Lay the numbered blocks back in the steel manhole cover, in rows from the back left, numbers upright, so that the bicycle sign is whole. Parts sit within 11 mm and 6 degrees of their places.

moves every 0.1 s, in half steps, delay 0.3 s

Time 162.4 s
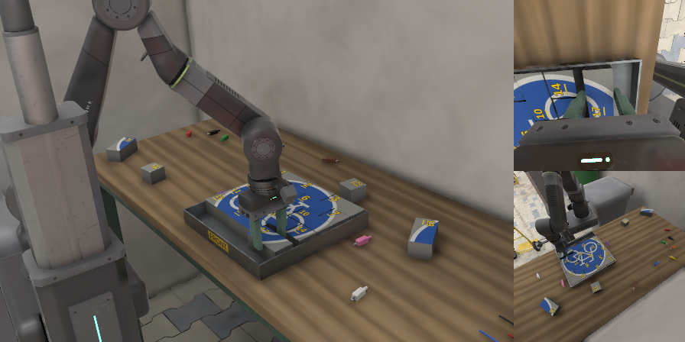C526 R497677508506600504421507440053e434546515

R517496516
R513498513
hold
hold
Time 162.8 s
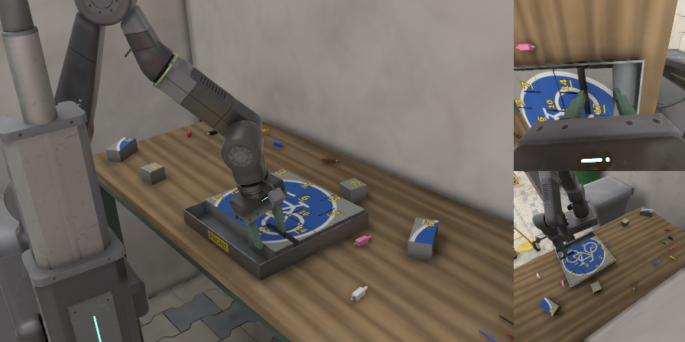C526 R499675509518597514422523441054e432544514

hold
R496482498
R492466499500500500507
R481462514495500506500
R467468533493498509500
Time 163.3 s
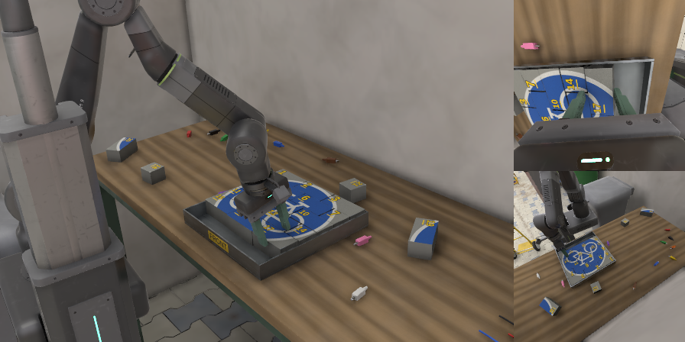C526 R500674510518597514422522441053e431544514

R449474555491496511500
R431478574491496511500
R419484589491496511500
R415492594491498511500
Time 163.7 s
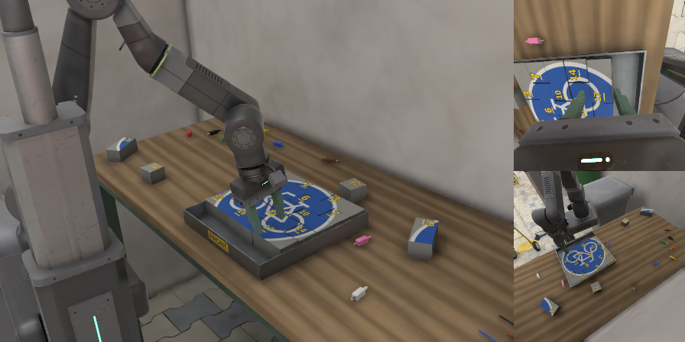C526 R495667515513599510422517440060e423540518

R413498596491496513500
R415500596493496511500
R415500596495496508500
R414498598
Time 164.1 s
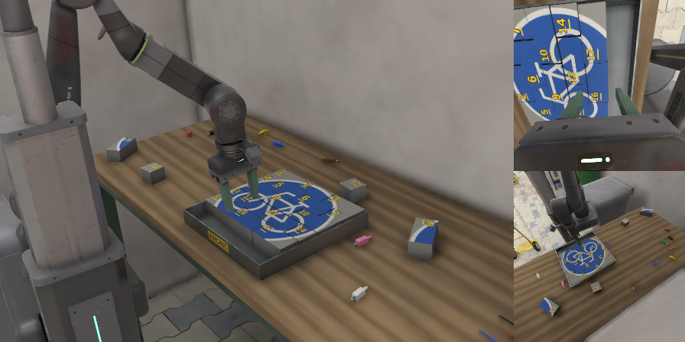C526 R475664537503600502423504436060e412537525

R416500601502496500500
R416500601502496500500
R416500601502496502500
R416500599502496502500
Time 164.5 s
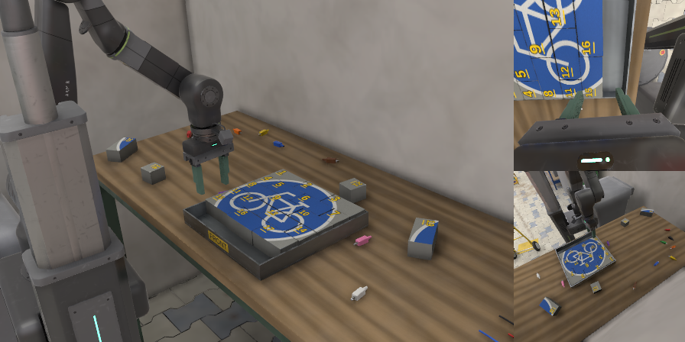C526 R457664558501600499425500434060e403535532

R418500599502496500500
R418500601502496500500
R416504601502496500500
R416508599502496502500
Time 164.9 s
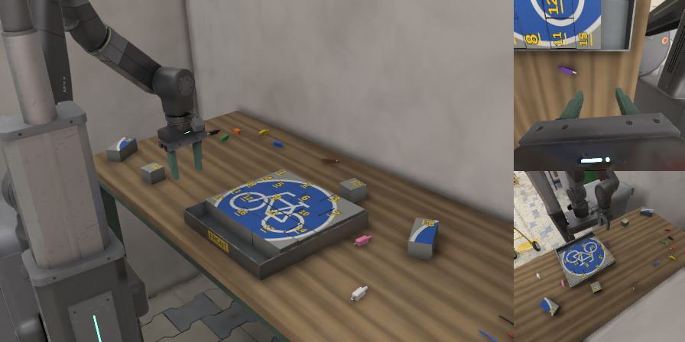C526 R441664577500600499426500432060e395535538

R425508591502496502500
R434510580
R450510560502498500500
R468508539
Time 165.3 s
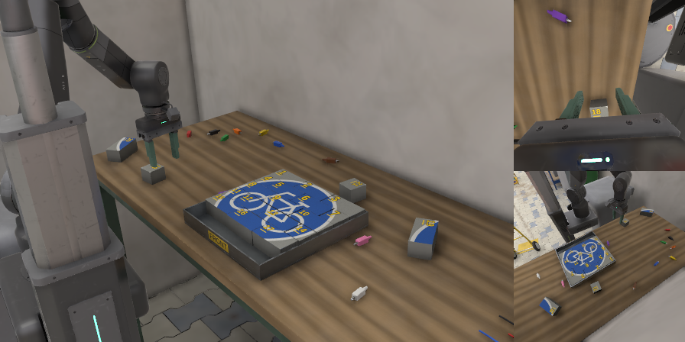C526 R424665598500600499428500430060e390538548

R484502519
hold
hold
R500500498
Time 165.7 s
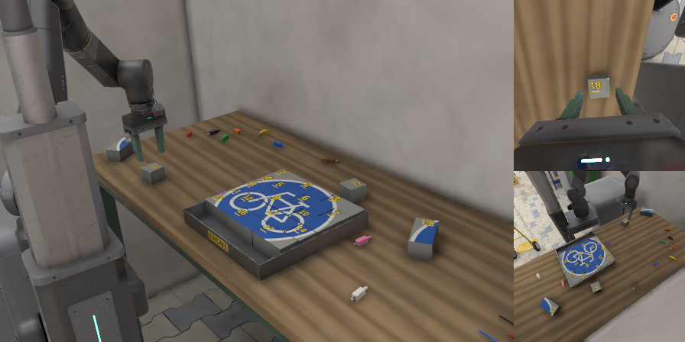C526 R414667610501600499429500429060e387540554

R500504498
R500520498
R502538496
R502546496
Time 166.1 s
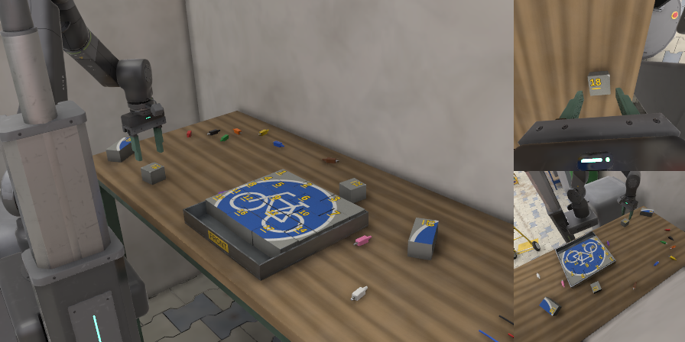C526 R414667610500600500429500429060e387540554

R500542498500500502460
R498526498500500500460
R498512498502500500460
hold
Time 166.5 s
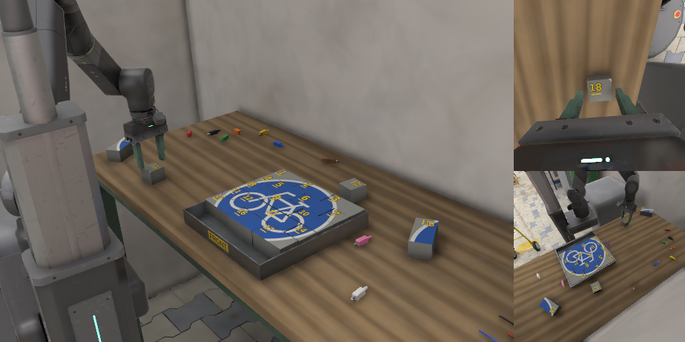C526 R415677610500600499429499429060e389544561

hold
R500498500500500500490
R500498500500500500490
R498498498500500500490
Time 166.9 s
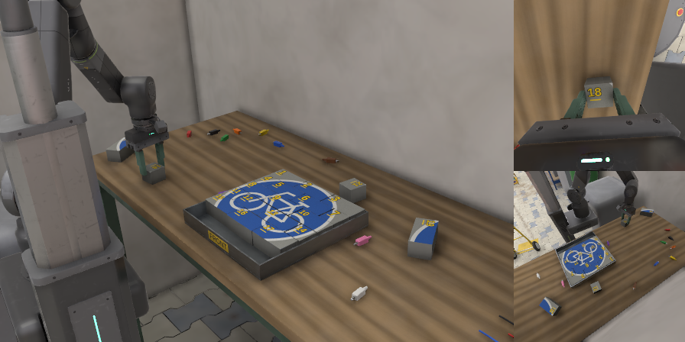C526 R415678610500600500429500429048e389544562

R498498498
hold
hold
hold
hold
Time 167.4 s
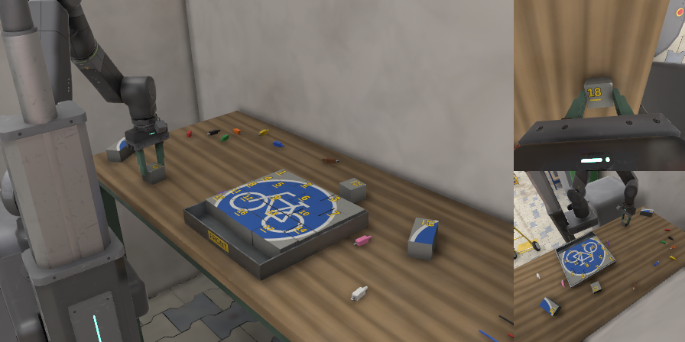C526 R415678610500600500429500429048e389544562

R500498496
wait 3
R498480498
R498460498
R498444498
R500438496500498500500
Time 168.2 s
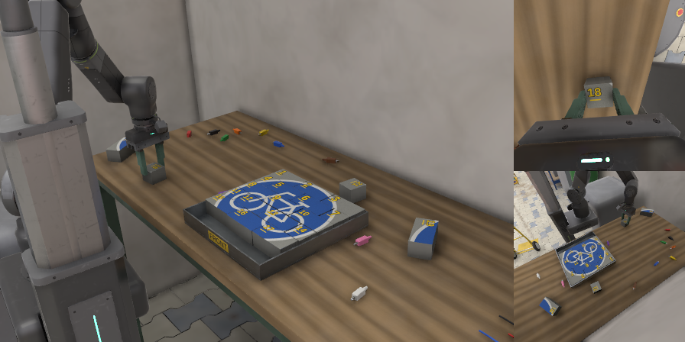C526 R415678610500600500429500429048e389544561

R510448483500490500500
R521462466500480500500
R535472443500466500500
R545478424500454500500
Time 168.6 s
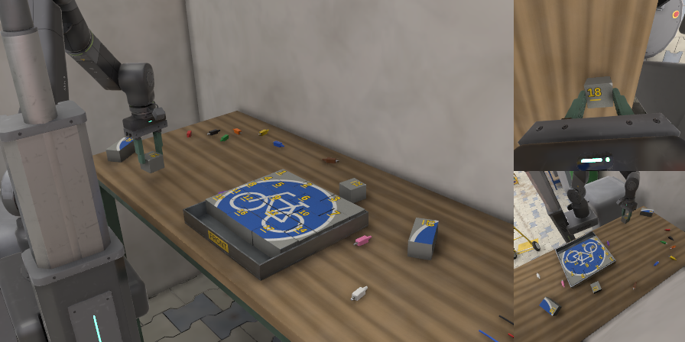C526 R416665608500600500432500427048e388539551

R554486413500446500500
R559494407500442498500
R559498403500442498500
R559498403498442500500
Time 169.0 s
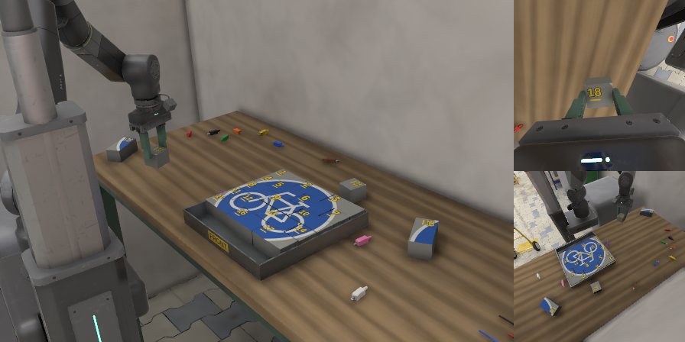C526 R425661593499600500459500409048e390535540

R559498403498440500500
R559500403498440498500
R561502405500440498500
R559506405498442500500
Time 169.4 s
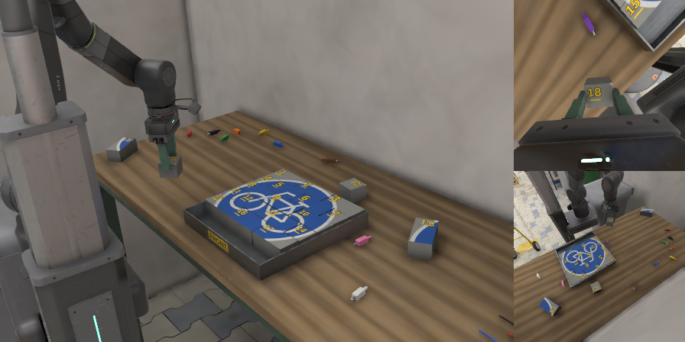C526 R439661573499600500502500400048e393533531

R554508413498446500500
R547508424498452498500
R535508445498466498500
R523506464500478500500
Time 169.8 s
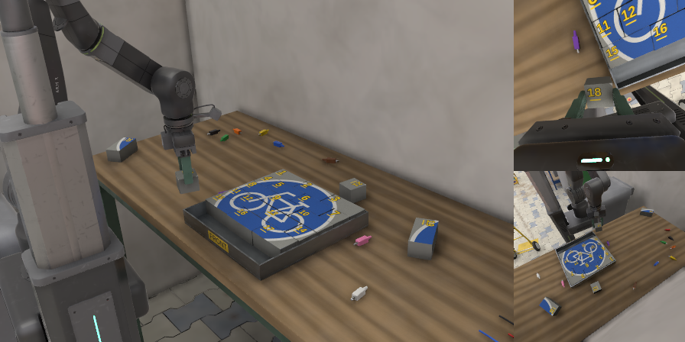C526 R452662552499600500544501410048e397533526

R512504483500488500500
hold
hold
hold
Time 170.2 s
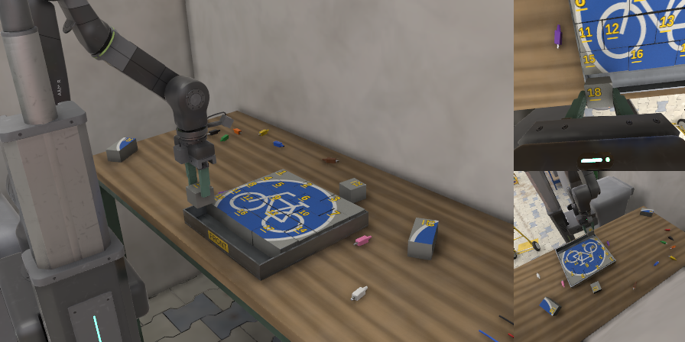C526 R457664544499600500560501420048e401534525

hold
hold
hold
R496498502
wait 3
